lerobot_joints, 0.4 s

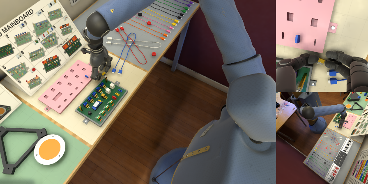R joints 130 22 -126 107 -62 29 -110, 731 -85 742, -1 -1 -100, 19 -98 0, 17, tips 0 -21 158, 15 19 159, -15 19 160. Torso joints 321. Base. Camera 235 357 1618, 27 -44 -85, -83 -56 3
{"j1.pos": 129.9, "j2.pos": 22.4, "j3.pos": -125.8, "j4.pos": 107.4, "j5.pos": -62.0, "j6.pos": 29.3, "j7.pos": -110.3, "grip.pos": 11, "thumb_x.pos": 0.0, "thumb_y.pos": -20.7, "thumb_z.pos": 158.1, "index_x.pos": 15.2, "index_y.pos": 19.1, "index_z.pos": 159.4, "middle_x.pos": -15.2, "middle_y.pos": 19.3, "middle_z.pos": 159.8, "t1.pos": 321.0, "forward.pos": 0.0, "left.pos": 0.0, "turn_left.pos": 0.0}

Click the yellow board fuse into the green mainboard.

{"j1.pos": 129.7, "j2.pos": 22.4, "j3.pos": -125.9, "j4.pos": 107.4, "j5.pos": -61.9, "j6.pos": 29.2, "j7.pos": -110.2, "grip.pos": 7, "thumb_x.pos": 0.0, "thumb_y.pos": -18.9, "thumb_z.pos": 158.2, "index_x.pos": 15.2, "index_y.pos": 17.4, "index_z.pos": 159.4, "middle_x.pos": -15.2, "middle_y.pos": 16.2, "middle_z.pos": 160.0, "t1.pos": 320.9, "forward.pos": 0.0, "left.pos": -0.1, "turn_left.pos": 0.0}
